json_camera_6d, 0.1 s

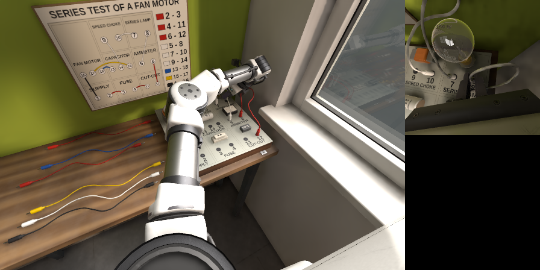R 110 -182 843, -41 25 88, 71 -52 48, 11. Base. Camera 567, 0 -68 -74
{"arm": {"position": [0.110, -0.182, 0.843], "rotation": [-0.574, -0.818, -0.036, 0.710, -0.518, 0.477], "gripper": 0.011}, "base": [0.000, 0.000, 0.000]}

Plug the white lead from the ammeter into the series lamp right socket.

{"arm": {"position": [0.110, -0.172, 0.856], "rotation": [-0.574, -0.818, -0.033, 0.710, -0.518, 0.477], "gripper": 0.000}, "base": [0.000, 0.000, 0.000]}
